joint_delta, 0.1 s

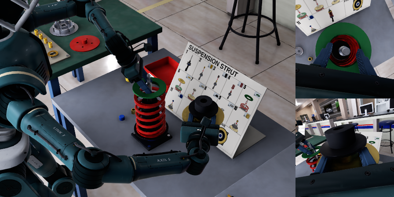R joints 71 62 -87 68 8 58 -110, 590 -300 1084, 47 88 0, 88 -47 0, 54. L joints 87 22 -93 105 58 -75 -110, 498 -2 1002, 47 -15 -87, -32 -95 0, 56. Torso joints 448. Base. Camera 148 -1303 2022, 20 75 -63, 96 -29 -4

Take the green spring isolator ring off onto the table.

R500502501503502499499488 L549504541508564459479506 B500500500
